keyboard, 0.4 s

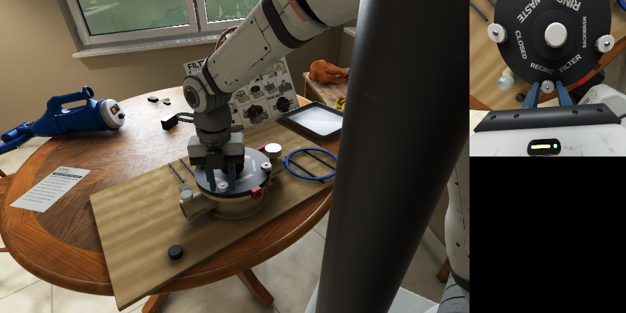R -67 399 465, 0 100 0, 100 0 -5, 34. Base. Camera 529, -6 57 82, 100 10 0

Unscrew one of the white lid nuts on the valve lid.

> e48
